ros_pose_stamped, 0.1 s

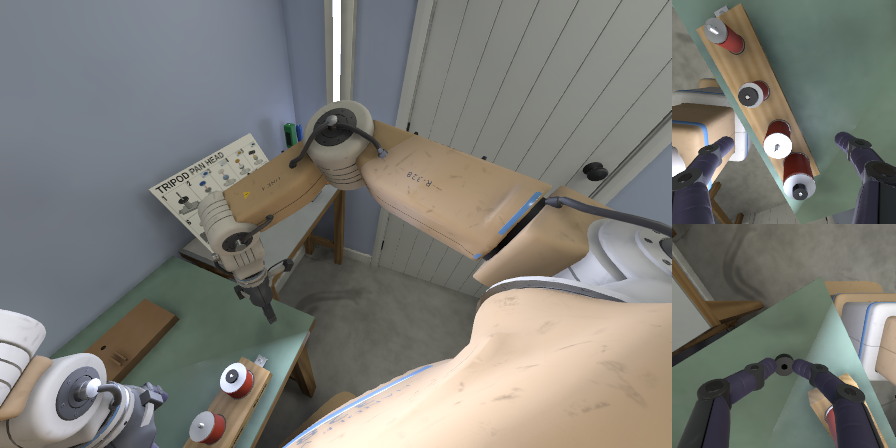R 388 -69 78, 0 0 -100, -100 4 0, 15, tips 0 -16 145, 0 16 147. L 264 139 129, -1 0 -100, 99 13 -1, 107, tips 0 62 146, 0 -61 147. Base. Camera 84 -50 611, 58 -44 -69, -60 -80 0
right_pose: {position: {x: 0.3880, y: -0.0689, z: 0.0781}, orientation: {x: -0.692, y: 0.722, z: 0.002, w: 0.001}}
right_gripper: {position: 0.0152}
right_thumb: {thumb_x: 0.0000, thumb_y: -0.0157, thumb_z: 0.1454}
right_index: {index_x: 0.0000, index_y: 0.0161, index_z: 0.1466}
left_pose: {position: {x: 0.2635, y: 0.1391, z: 0.1287}, orientation: {x: -0.658, y: -0.753, z: 0.003, w: 0.007}}
left_gripper: {position: 0.1065}
left_thumb: {thumb_x: 0.0000, thumb_y: 0.0619, thumb_z: 0.1465}
left_index: {index_x: 0.0000, index_y: -0.0612, index_z: 0.1471}
base: {forward: 0.0000, left: 0.0000, turn_left: 0.000}

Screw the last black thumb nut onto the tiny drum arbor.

right_pose: {position: {x: 0.3882, y: -0.0679, z: 0.0781}, orientation: {x: -0.691, y: 0.723, z: 0.001, w: 0.001}}
right_gripper: {position: 0.0008}
right_thumb: {thumb_x: 0.0000, thumb_y: -0.0073, thumb_z: 0.1419}
right_index: {index_x: 0.0000, index_y: 0.0022, index_z: 0.1417}
left_pose: {position: {x: 0.2776, y: 0.1935, z: 0.1290}, orientation: {x: -0.525, y: -0.851, z: 0.004, w: 0.002}}
left_gripper: {position: 0.0910}
left_thumb: {thumb_x: 0.0000, thumb_y: 0.0558, thumb_z: 0.1464}
left_index: {index_x: 0.0000, index_y: -0.0499, index_z: 0.1471}
